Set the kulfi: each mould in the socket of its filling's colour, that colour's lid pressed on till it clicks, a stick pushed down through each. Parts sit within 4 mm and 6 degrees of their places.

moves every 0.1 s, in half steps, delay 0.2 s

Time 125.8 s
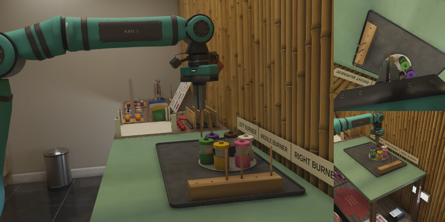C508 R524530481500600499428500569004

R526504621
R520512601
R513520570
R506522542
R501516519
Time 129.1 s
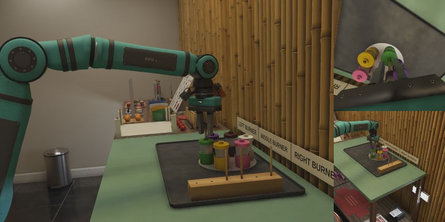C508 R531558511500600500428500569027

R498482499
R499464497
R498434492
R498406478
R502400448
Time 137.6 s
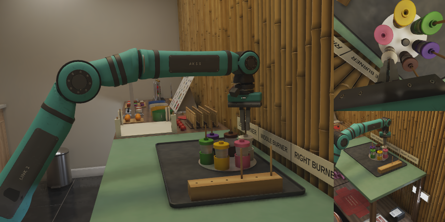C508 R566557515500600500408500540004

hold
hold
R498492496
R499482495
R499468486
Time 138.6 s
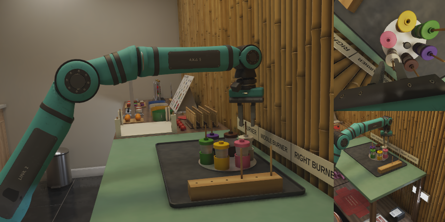C508 R567551508500600500408500540027

R501482353500508500500
R501486353500514500500
R501490353500516500500
R501492353500518500500
R501496358500520500500
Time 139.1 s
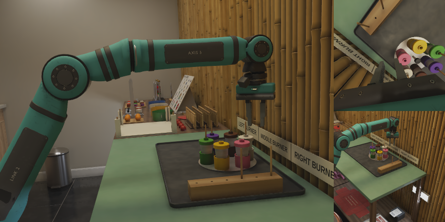C508 R567547482500600500410500544027

R500500371500518500500
R500506392499516502500
R499512421
R499514449498506499500
R498510471498502499500
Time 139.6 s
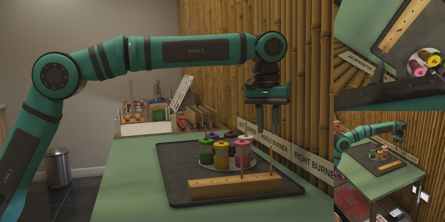C508 R568547457500600501416499554027

hold
hold
hold
hold
R498506499
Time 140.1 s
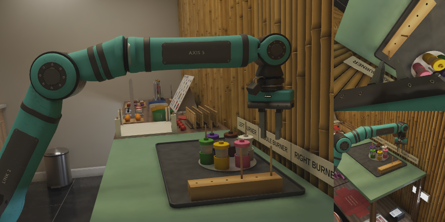C508 R568549453500600500417500555027

R498518499
R498536499
R498552499
R498556499
R498550499
R498538499
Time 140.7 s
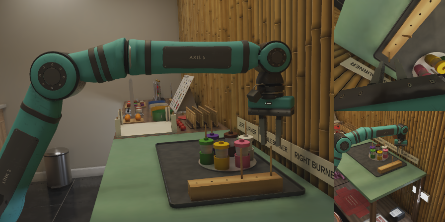C508 R568555453500600500417500555027

R497526498
hold
hold
hold
R498498499500500500473
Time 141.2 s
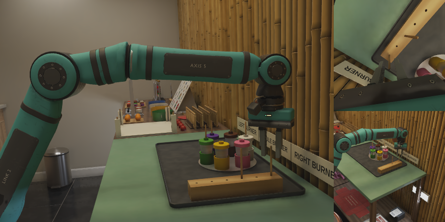C508 R568562453500600500416500555027

hold
hold
hold
R498494499
R498482499
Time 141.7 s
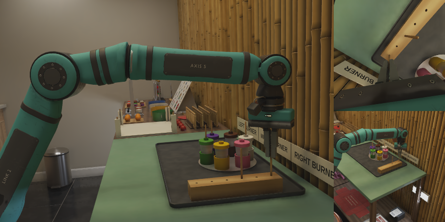C508 R568562453500600500416500555004

R498462499
R498428499
R496396502
R494378519
R487372543
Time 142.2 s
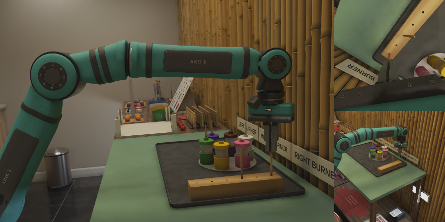C508 R568556453500600500416500555004

R482388575
R476410603
R473436625
R468458636
R468472641
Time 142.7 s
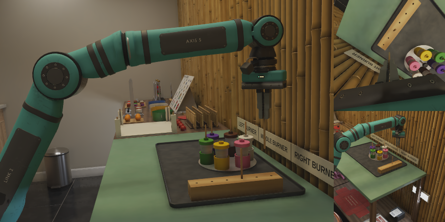C508 R566535464500600499417500555004

R469482639
R472492627
R475500608
R481508577
R487512550
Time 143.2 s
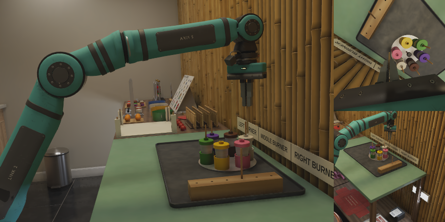C508 R561531490500600499417500555004

hold
R496504511
hold
hold
hold
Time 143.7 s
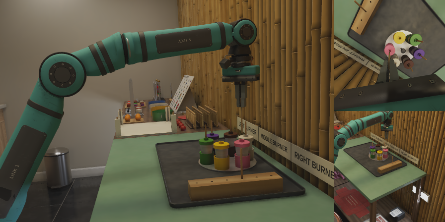C508 R559533498500600500417500555004

hold
R497508498
R497520498
R497534498
R497542498
R497548498
R497552498
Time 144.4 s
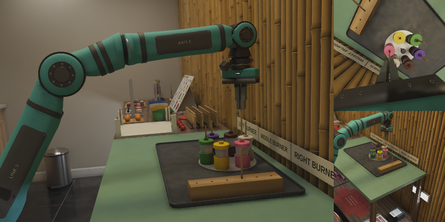C508 R559536498500600500416500555004

R498562499
R498574499
R498582499
R498578499
R497562498
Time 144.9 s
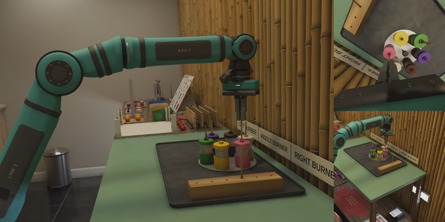C508 R559545498500600500416500555004

R497546498
R497528498
hold
hold
hold
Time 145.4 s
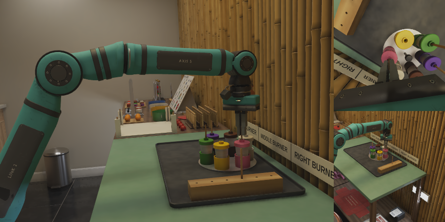C508 R559557498500600500416500555004

R498504499
R498500499500500500523
hold
hold
hold
R497490498
